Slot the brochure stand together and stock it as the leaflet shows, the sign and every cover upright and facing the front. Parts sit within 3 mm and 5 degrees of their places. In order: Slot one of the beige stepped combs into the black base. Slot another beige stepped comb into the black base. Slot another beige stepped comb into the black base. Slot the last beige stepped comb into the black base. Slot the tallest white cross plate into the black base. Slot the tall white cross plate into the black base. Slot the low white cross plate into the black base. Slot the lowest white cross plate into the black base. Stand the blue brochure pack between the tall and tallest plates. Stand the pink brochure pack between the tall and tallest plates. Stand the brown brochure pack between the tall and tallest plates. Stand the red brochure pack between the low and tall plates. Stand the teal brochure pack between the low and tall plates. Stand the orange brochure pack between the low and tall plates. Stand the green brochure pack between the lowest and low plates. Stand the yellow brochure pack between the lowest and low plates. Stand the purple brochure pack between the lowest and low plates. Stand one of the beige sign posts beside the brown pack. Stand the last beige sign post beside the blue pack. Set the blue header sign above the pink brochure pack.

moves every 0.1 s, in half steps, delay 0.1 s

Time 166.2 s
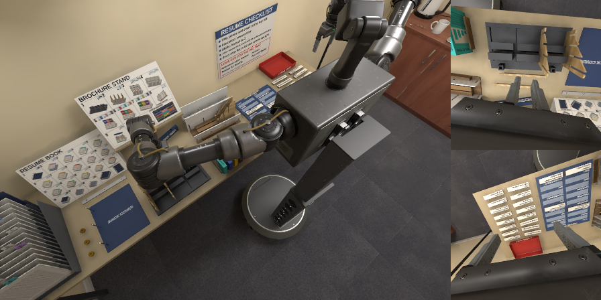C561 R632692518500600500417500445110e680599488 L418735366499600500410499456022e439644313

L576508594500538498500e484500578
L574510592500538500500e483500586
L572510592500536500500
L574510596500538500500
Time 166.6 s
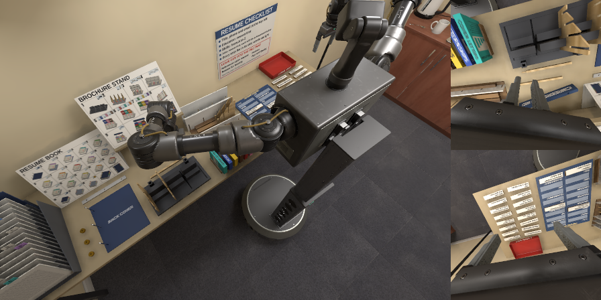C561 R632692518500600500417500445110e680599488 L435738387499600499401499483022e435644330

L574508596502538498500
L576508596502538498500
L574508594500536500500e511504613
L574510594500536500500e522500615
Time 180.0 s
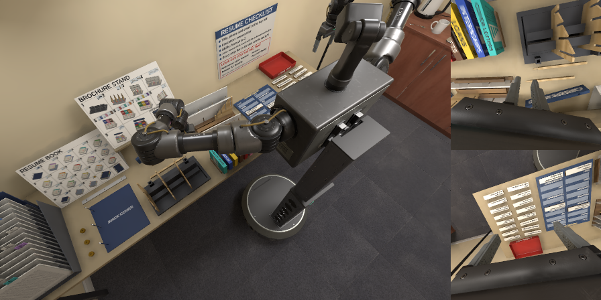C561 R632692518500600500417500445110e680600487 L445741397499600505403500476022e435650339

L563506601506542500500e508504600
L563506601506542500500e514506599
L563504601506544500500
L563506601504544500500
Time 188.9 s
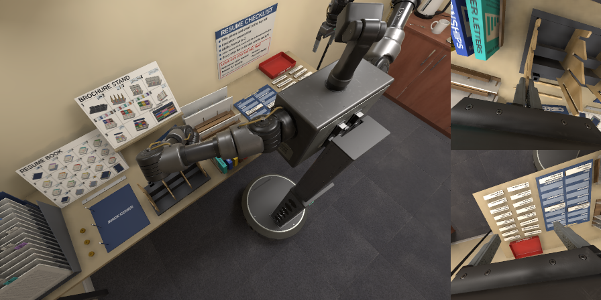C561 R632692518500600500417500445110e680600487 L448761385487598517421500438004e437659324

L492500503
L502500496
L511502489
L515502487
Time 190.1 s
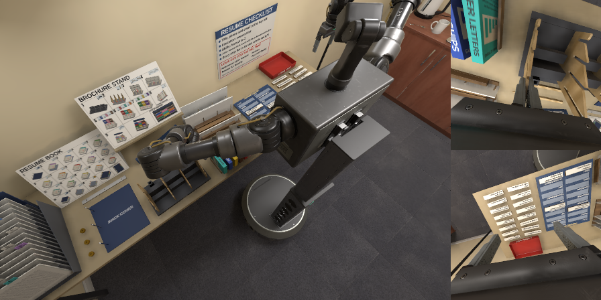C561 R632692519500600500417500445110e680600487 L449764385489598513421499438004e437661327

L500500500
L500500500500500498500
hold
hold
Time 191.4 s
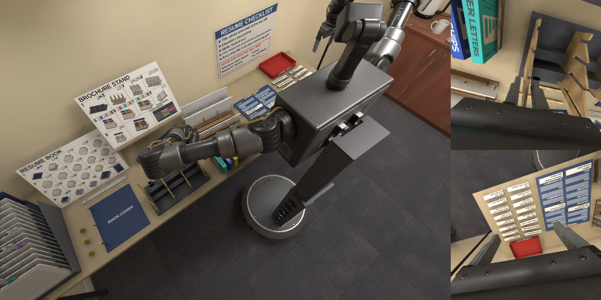C561 R632692518500600500417500445110e680600487 L449764385489598514421500439022e437661327

L500492500
L500480500
L500454498
L500428500
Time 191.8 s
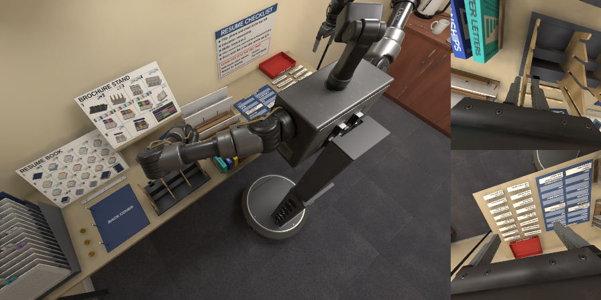C561 R632692518500600500417500445110e680600487 L449762385489598514421500439022e437660326

L502408500
L502402502500500498500
L503414508500508494500
L507432515499516488500
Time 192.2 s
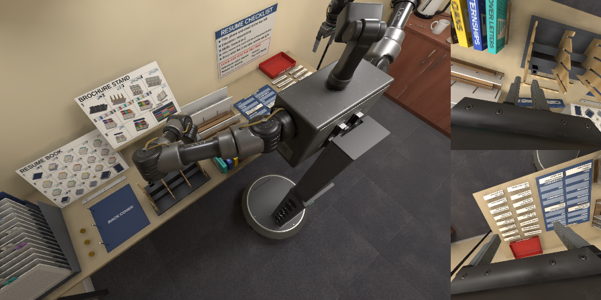C561 R632692518500600500417500445110e680600487 L449744385489598514421500439022e437652322

L514454529500530480500
L521470536500540472500e494480521
L523478538498542470500e493488537
L519482535496538472500e490492547
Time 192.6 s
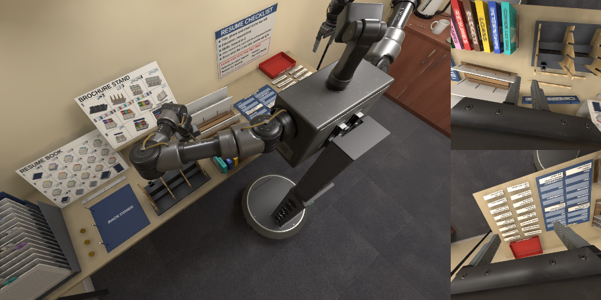C561 R632692518500600500417500445110e680600487 L452732390506599515411512456022e437648323

L514490523496528480500
L507494511499514490500
L504498504500506496500
hold
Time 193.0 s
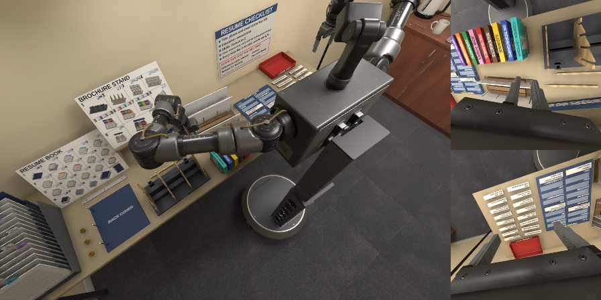C561 R632692519500600500417500445110e680600487 L455730395524597510407525475022e435646330

hold
hold
hold
B500500503
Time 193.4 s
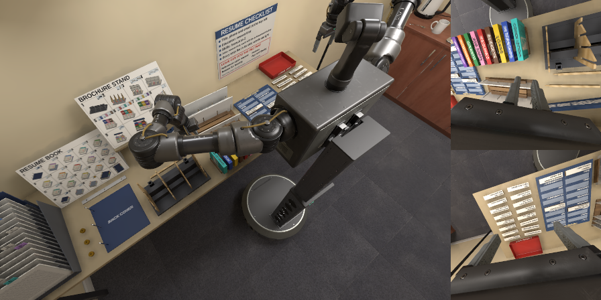C561 R632692518500600500417500445110e680600487 L455730395524597509406526476022e435646331

B500500509
B500500516
B500500523
L498500498 B500500529
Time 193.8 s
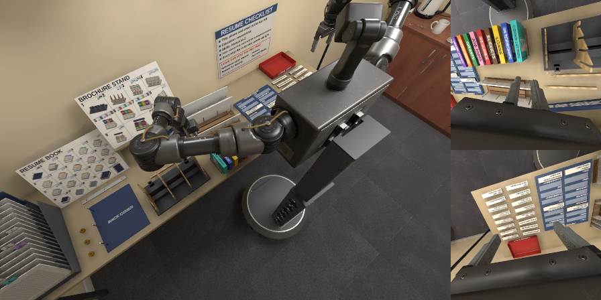C561 R628692519500600500418500443110e677600489 L455730392524597510407526473022e436646327

R496500500 B500500535
L500500498 B500500541
L500500498 B500500547
R500498498 B500500551
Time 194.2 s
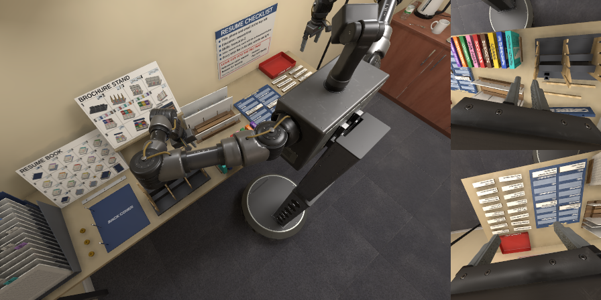C561 R611692522500600500425500434110e663600498 L453730377523597512410526464022e441646310

L500500498500498500500 B500500557
B500500562
R498500498 L500500498 B500500566
B500500569
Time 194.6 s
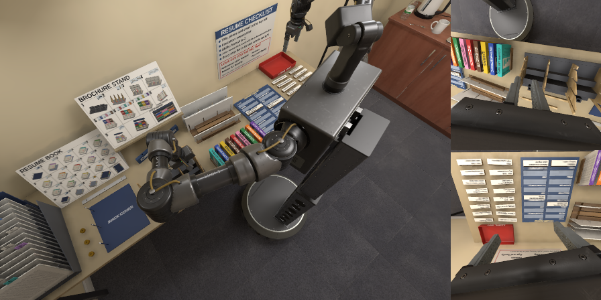C561 R584692523500600500437500422110e640599508 L453730353520597516418526448022e453647285

B500500574
B500500575
B500500579
B500500580
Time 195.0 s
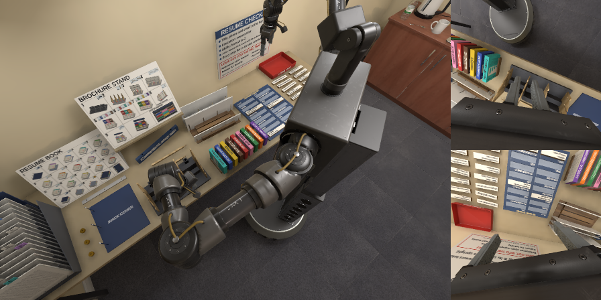C561 R549692517500600500456500410110e606599514 L459730322516597520432526431022e474647256

B500500583
L502500498 B500500582
B500500584
B500500584
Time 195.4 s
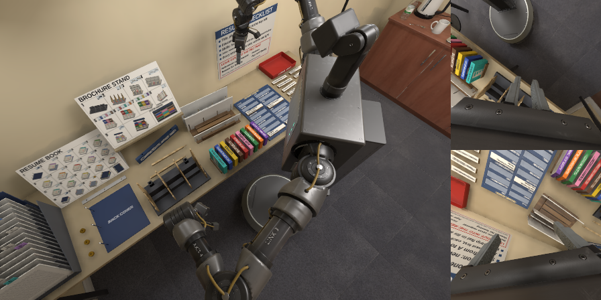C561 R513692501500600500479500402110e569599513 L474730290511597524451526417022e505647230

B500500583
B500500582
R500500500 B500500581
L500498500 B500500579
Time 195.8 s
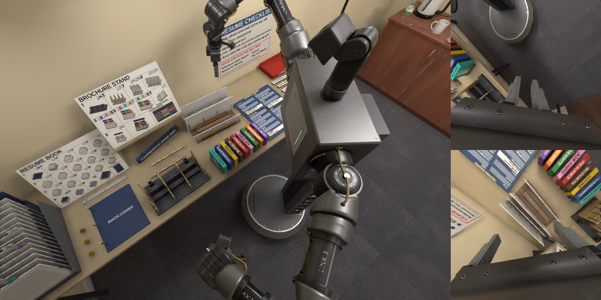C561 R481692476500600500505500400110e532599502 L497730262504597525474526407022e542647212

B500500576
B500500573
B500500569
L500500502 B500500566
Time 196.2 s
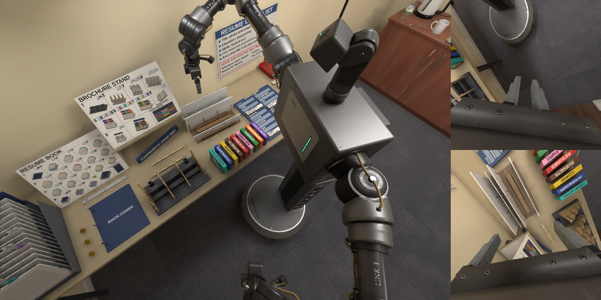C561 R458692447500600500528500404110e502599484 L523730242498597526496526403022e579646204

B500500561
R500500502 B500500555
R500500504 B500500551
B500500545
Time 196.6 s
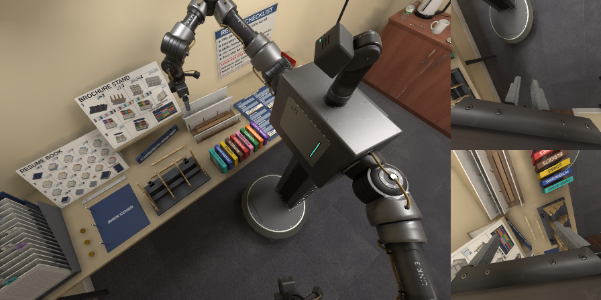C561 R445692420500600500546500411110e481599465 L548730231493597525515526404022e610647204

B500500540
B500500534
L498500500 B500500528
R500500502 B500500522
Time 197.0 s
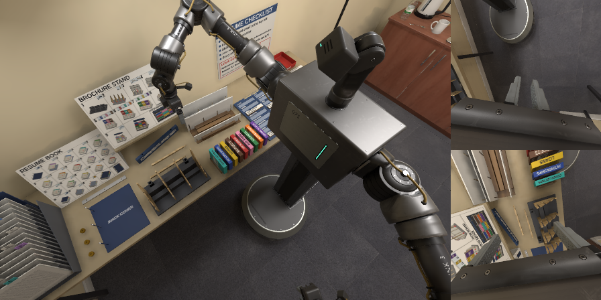C561 R439692401500600500556500417110e469600450 L565730227490597524526526407022e630647208

B500500515
R500500504 L498498502500502500500 B500500509
B501500503
B507500500
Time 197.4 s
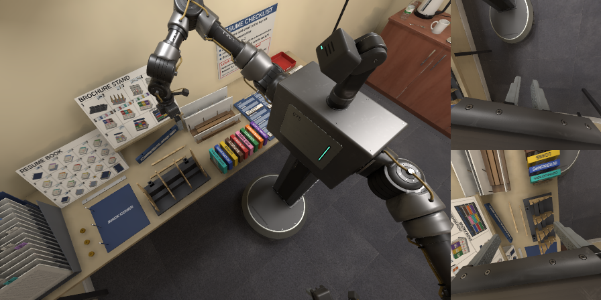C561 R437692393500600500561500420110e465600444 L572730225489597524530526408022e638647210

L498500500 B517500499
B528500499
B536500500
B545500500
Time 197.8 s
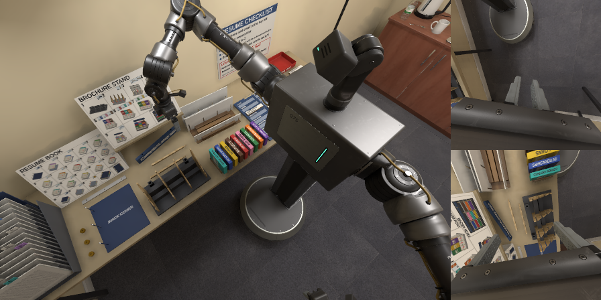C561 R433691390500600500561500420110e460600440 L567729222489597523530525408022e632646205

B552500500
B558500500
B563500500
B566500500
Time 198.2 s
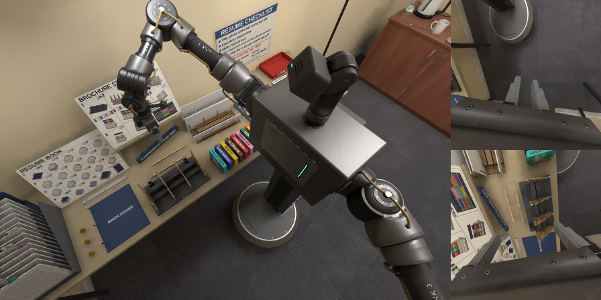C561 R415692376500600500561500420110e442600426 L549730208489597523530526408022e614647192

B567500500
B567500501
B566500501
B562500501
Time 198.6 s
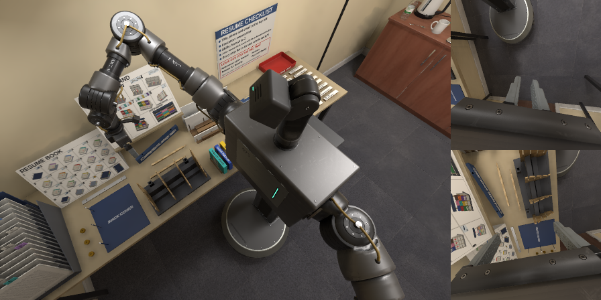C561 R391692358500600500561500420110e419600409 L525730190489597524530526408022e591647174

B557500500
B551500500
B545500500
B535500500
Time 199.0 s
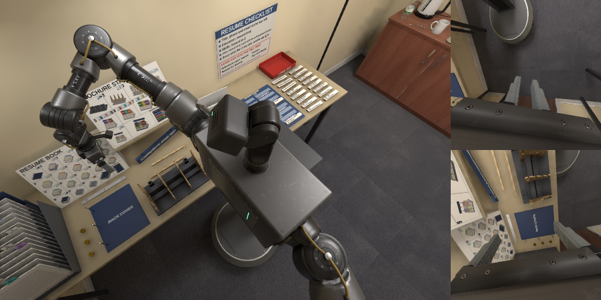C561 R370692342500600500561500421110e399600393 L505730174489597524530526408022e571646159

B526500500
B516500500
hold
B501500497
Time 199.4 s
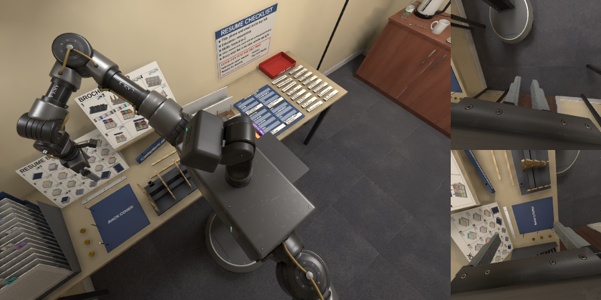C561 R360692334501600500561500421110e389600385 L495730166489597524531526408022e562646151

B500500490
B500500481
B499500474
R496502502 B500500468
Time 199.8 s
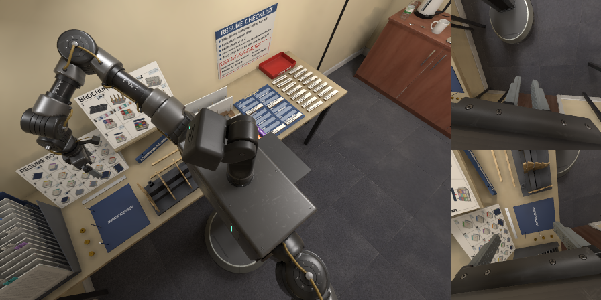C561 R362692339500600500558500419110e391600389 L492730168490597524528526407022e557646150

L498500502 B500500461
B500500454
L500498502 B500500448
B500500443
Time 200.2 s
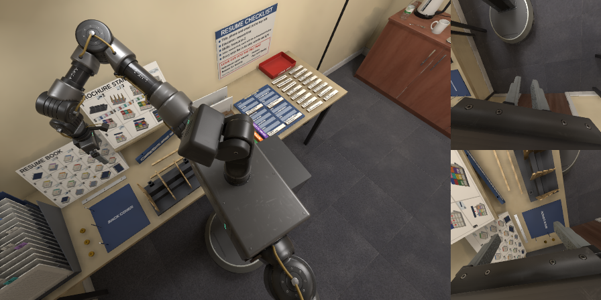C561 R367692357500600500549500413110e402600403 L475730171493597525517526405022e538647146

B500500438
R500500502 B500500434
B500500428
L500500502 B500500426
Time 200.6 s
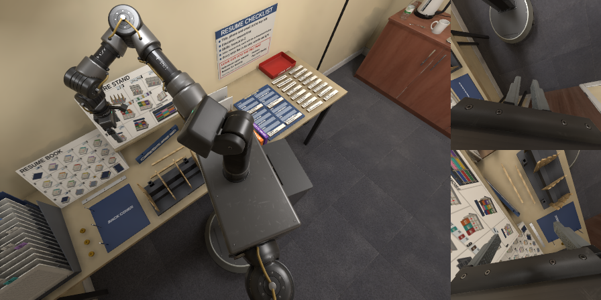C561 R379692384500600500531500405110e422600423 L451730181497597526499526403022e508647145

R502500502 B500500421
B500500419
L500498502 B500500419
B500500418
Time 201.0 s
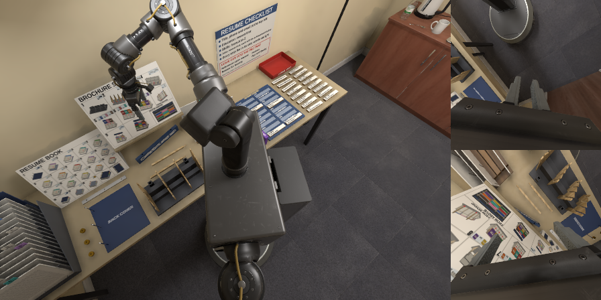C561 R402692415500600500508500400110e452600442 L423730201504597526476526406022e470647152

B500500417
B500500418
B500500418
B500500420
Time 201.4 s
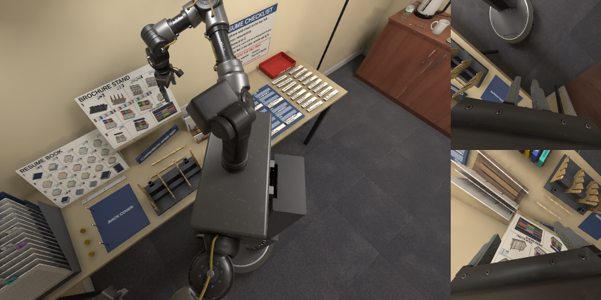C561 R432692440500600500483500402110e489600454 L399730228510597524453526415022e432647169

B500500422
B500500426
B500500429
L500500498 B500500433
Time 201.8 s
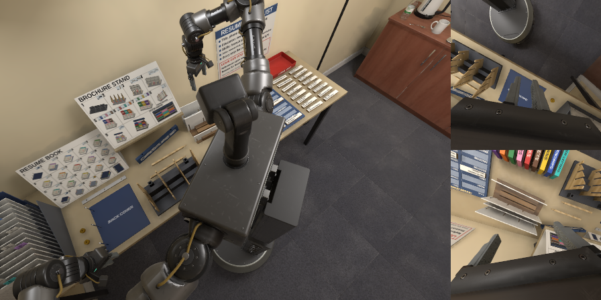C561 R467692457500600500460500408110e525600456 L384730258515597521434526429022e402647193

B500500438
B500500444
R498500498 B500500449
L500500498 B500500454
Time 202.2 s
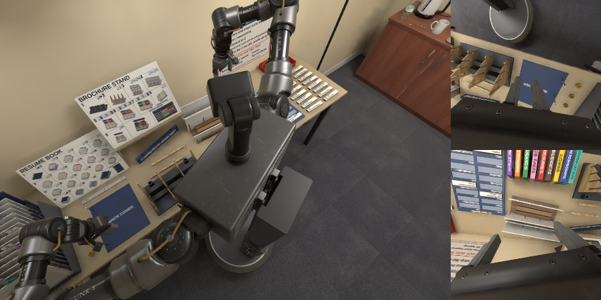C561 R497692463500600500443500418110e553600452 L377730284519597517422526443022e382647217

B500500461
L500500498 B500500469
B500500475
R498498498 L500500496 B500500482
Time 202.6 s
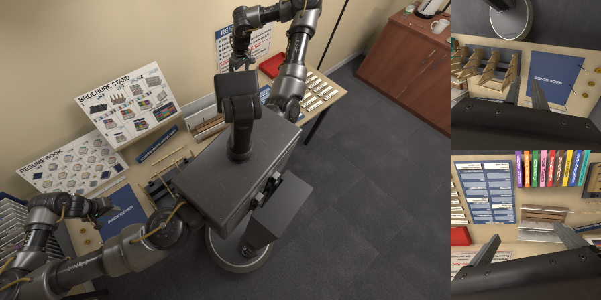C561 R516692465500600500433500425110e571600447 L376730301521597515416526453022e373647234

R496498498 B500500490
hold
hold
R500502496498500504460
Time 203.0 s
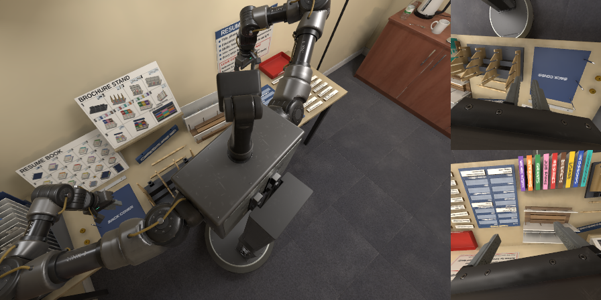C561 R521692464500600500431500428110e575600445 L376729306522597514414526456022e370647239

R499510490493502509460
R502528478484506521460
R503544466475510536460
R503554458470514547460
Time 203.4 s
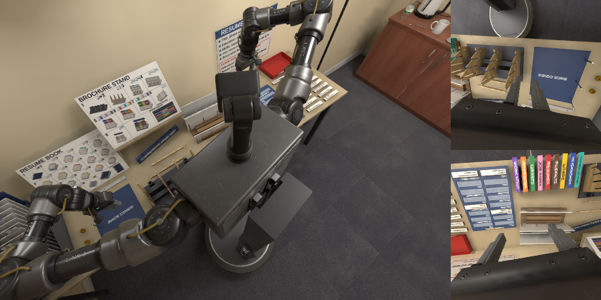C561 R520695462492599494430490430080e581605445 L375730306522597514414526456022e370646238

R502556454468514551460
R500554452468514551471
R494548454472512548500
R493544460476510544500e553696439
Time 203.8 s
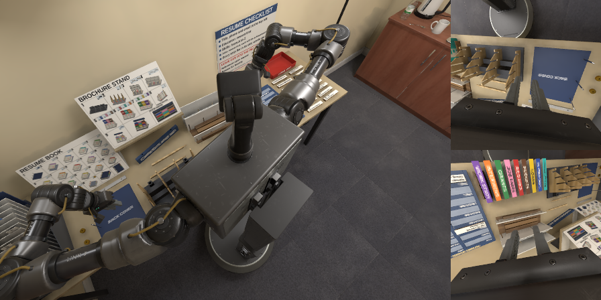C561 R521706452456586474434450444022e606638441 L376729306522597514414526456022e370647238

R495546460476510544500e544644426
R500554454473514556500e548636396
R506560445470518569500e539648368 L500500500
R509564445470520575500e517642364
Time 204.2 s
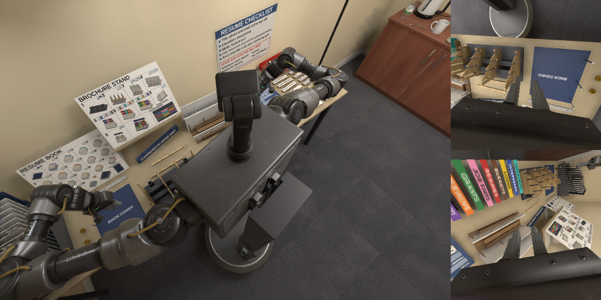C561 R519717443426557465456419462022e617675424 L375730306522597514414526456022e370646238

R509566445470520579500
R508564451474516574500
R501558460481512566500
R482550479492500543500
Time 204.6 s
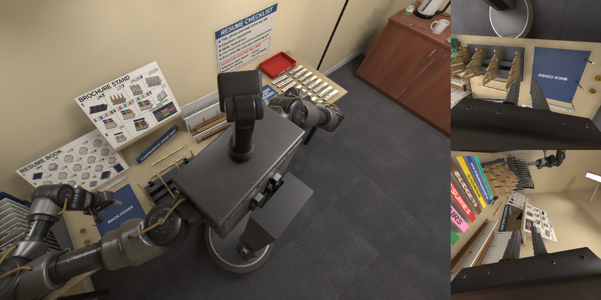C561 R522731431404500471505401485022e617702399 L376729306521597514414526456022e370646238

R464540503503486516500
R448528528519472486500
R437520543529464467500
R440512547533464463500
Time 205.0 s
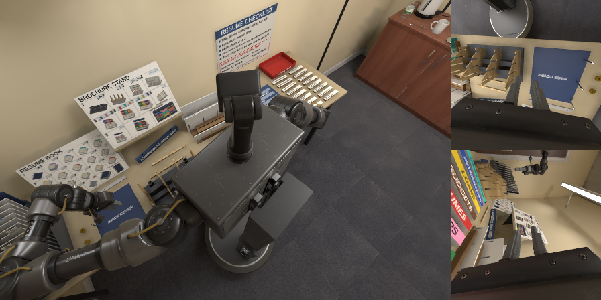C561 R515740431409485462522404485022e605706412 L376729306521597514414526456022e370646238

R447510542533468467500
R453508540532470471500
R455508542532470473500
R453508544536470475500
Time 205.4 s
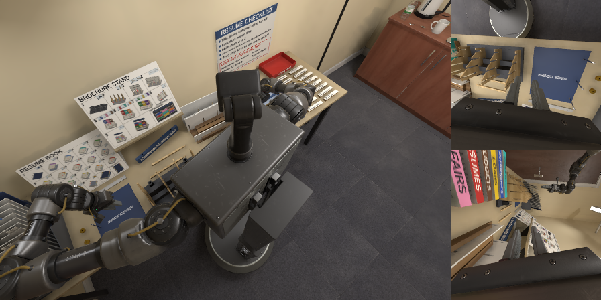C561 R503742440421517441505406465022e589694436 L376730306521597514414526456022e370646239

R450508548538468477500
R448508550540468477500
R439508557546464478500
R429510566556456479500
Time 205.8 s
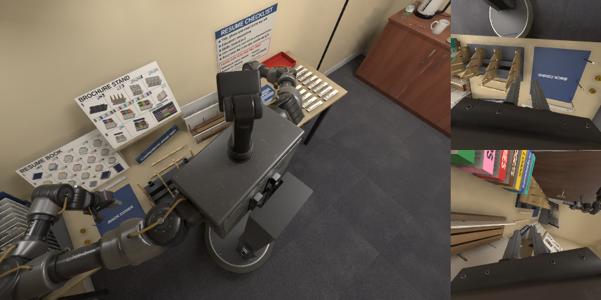C561 R493744451441547434501419442022e566683450 L376729306521597514414526456022e370646239

R422508573563454483500e340416529 L500500498
R418506581567452488500e354412512
R421504585568452494500e375422498
R415504587568452500500e392442485
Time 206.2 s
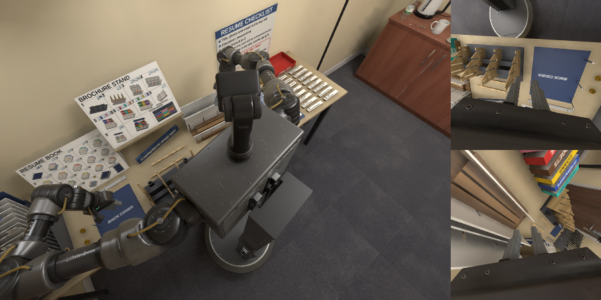C561 R477746466469579448517451415022e532667456 L376730306522597514414526456022e370646238

R422504577561458505500e422468484
R431504564551464508500e451482486
R451504544535476507500
R472504522518486504500
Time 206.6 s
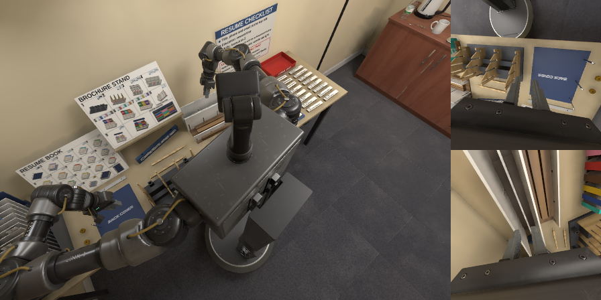C561 R461746484479596479546491412022e514657453 L376730306522597514414526456022e370646238

R487504507508494503500
hold
L500500500
hold
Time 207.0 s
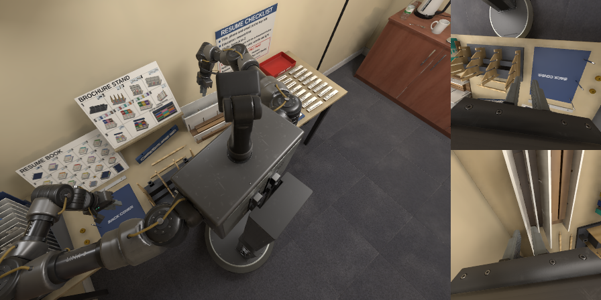C561 R458747487478597486552500415022e513657452 L376730306522597514414526456022e370646238

hold
hold
hold
R500512500
R502528500
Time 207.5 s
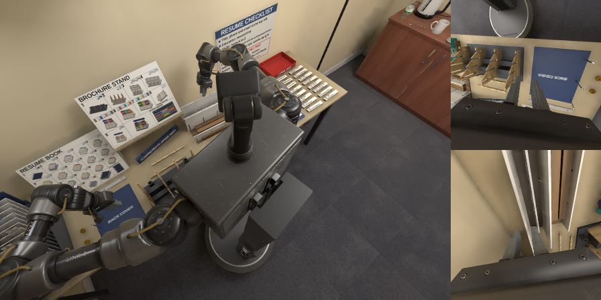C561 R458747487478597486552500414022e513657452 L376730306522597514414526456022e370647238

R502546500502498500500
R500554502
R500544500
R500530500
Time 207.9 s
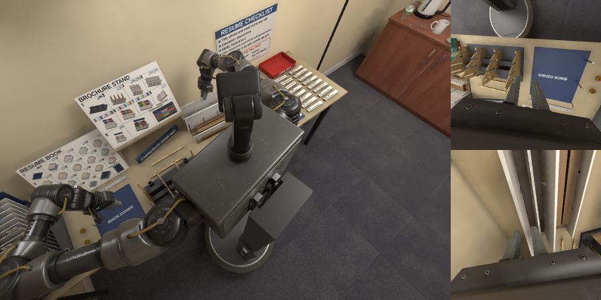C561 R458757487478597487553500415022e509663450 L376730306522597514414526456022e370647238

R500514500
hold
hold
R500500500500500500478
hold
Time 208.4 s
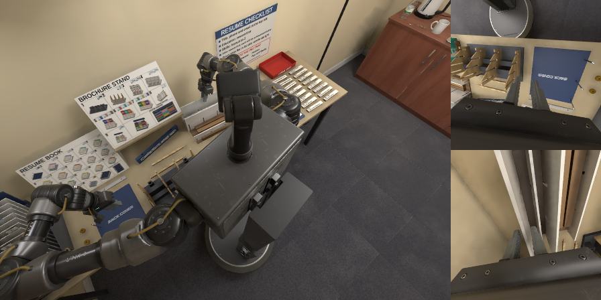C561 R458760487478597487553501415022e507667448 L376730306522597514414526456022e370647238

hold
hold
hold
hold
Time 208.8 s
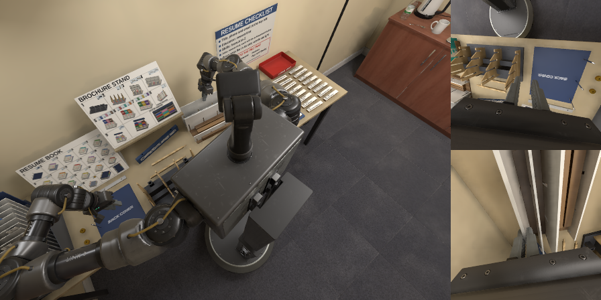C561 R458760487478597487552500415004e507667448 L376730306522597514414526456022e370647238

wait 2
R511498507
R521496514
R523484514
R517466511
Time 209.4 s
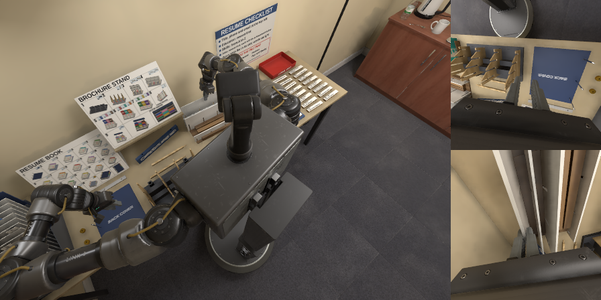C561 R461759488478597487552500415004e509667449 L376730306522597514414526456022e370647238

R508434505
R502402502
R498380498
R500374496
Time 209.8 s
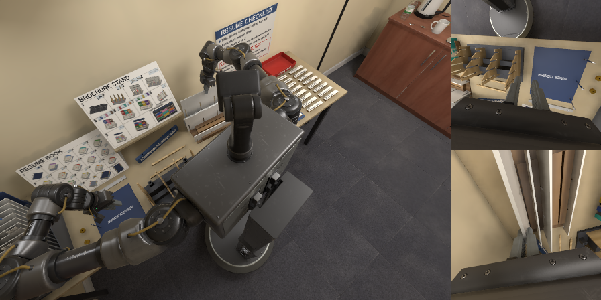C561 R462744490478597487553501415004e516657454 L376730306522597514414526456022e370647238

R500372498
R500370500e517418507
R500372500e510410497
R500372498e505404490
